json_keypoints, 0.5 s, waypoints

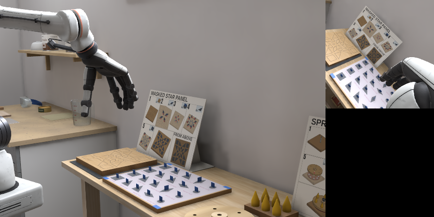R 299 -298 326, 0 0 -100, 100 0 0, 136, tips 21 -16 175, 30 148 177, 6 149 178, -18 150 173, -40 147 146. Base. Camera -705 -1320 563, 78 61 -17, 61 -79 -3
{"arm": {"points": [299.2, -298.4, 446.2, 220.6, -298.0, 326.5, 376.9, -298.0, 325.9], "thumb": [21.3, -15.5, 175.3], "index": [29.9, 148.5, 177.0], "middle": [5.6, 149.2, 177.9], "ring": [-17.8, 149.7, 172.7], "little": [-39.9, 147.0, 145.9]}, "base": [0.0, 0.0, 0.000]}

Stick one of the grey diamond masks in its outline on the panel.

{"arm": {"points": [296.1, -295.6, 447.3, 218.0, -295.6, 327.3, 374.3, -295.6, 327.3], "thumb": [21.2, -15.5, 175.3]}, "base": [8.8, -8.9, 0.000]}
